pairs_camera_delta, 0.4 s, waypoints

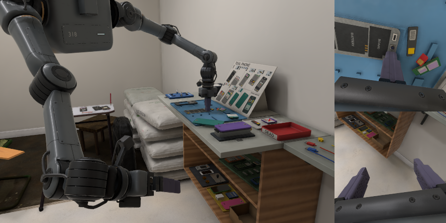R -21 190 603, 61 31 73, 79 -25 -55, 94. L 233 -17 1407, 4 96 28, 96 -11 24, 0. Base. Camera 412, -3 -96 -28

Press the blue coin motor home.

R: position x=-2 y=+0 z=-1 rotation rx=+0.0 ry=+0.0 rz=+0.1 | L: position x=-1 y=+4 z=+1 rotation rx=+0.0 ry=-0.1 rz=+0.2 grip=+1 | base forward=+0 left=+0 turn_left=+0.0
